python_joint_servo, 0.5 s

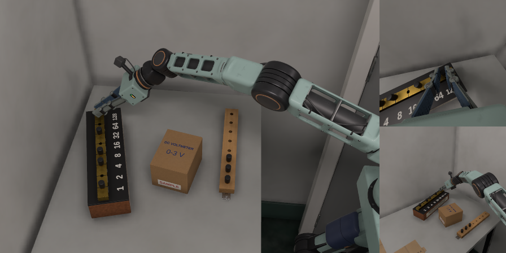R joints 16 69 -26 47 77 38 108, 851 -284 915, 76 4 -65, 5 -100 0, 16. Torso joints 323. Base. Camera 472 706 1907, 7 -69 -72, -99 -10 0
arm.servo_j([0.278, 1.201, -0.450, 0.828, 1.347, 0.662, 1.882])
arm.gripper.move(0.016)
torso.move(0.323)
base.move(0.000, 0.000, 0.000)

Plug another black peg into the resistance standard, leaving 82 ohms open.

arm.servo_j([0.279, 1.202, -0.446, 0.831, 1.350, 0.659, 1.876])
arm.gripper.move(0.031)
